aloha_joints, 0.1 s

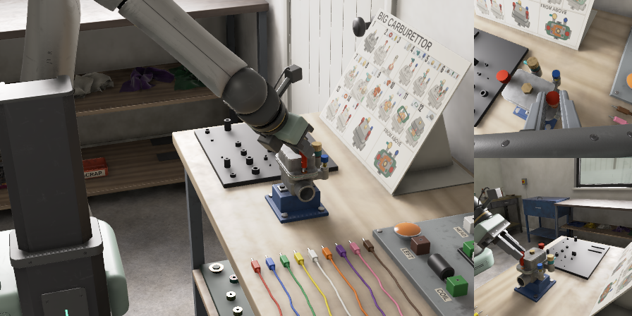R joints 114 6 3 128 66 35 -103, -10 -472 1003, 35 -59 -73, -86 -50 0, 18. Torso joints 463. Camera -1285 -23 1649, 87 -22 -44, -26 -96 -3
[1.982, 0.105, 0.056, 2.227, 1.144, 0.612, -1.794, 0.16, 0.463]

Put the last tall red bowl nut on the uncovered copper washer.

[1.982, 0.110, 0.056, 2.231, 1.154, 0.608, -1.807, 0.13, 0.463]
